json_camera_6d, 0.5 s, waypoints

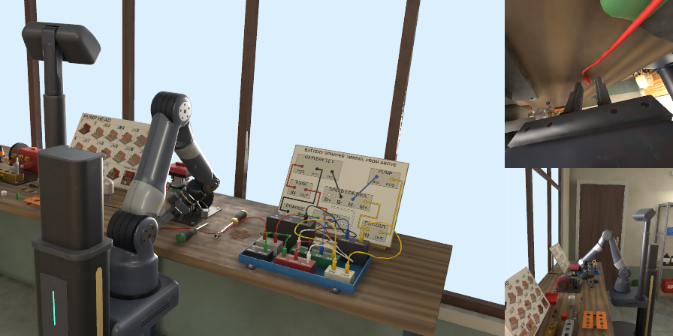R -320 191 1699, -74 67 7, 15 27 -95, 25. Base. Camera 674, 7 -96 -26
{"arm": {"position": [-0.320, 0.191, 1.699], "rotation": [0.651, 0.695, 0.304, 0.153, 0.272, -0.950], "gripper": 0.025}, "base": [0.000, 0.000, 0.000]}

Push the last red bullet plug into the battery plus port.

{"arm": {"position": [-0.321, 0.201, 1.701], "rotation": [0.644, 0.702, 0.305, 0.159, 0.268, -0.950], "gripper": 0.000}, "base": [0.000, 0.000, 0.000]}
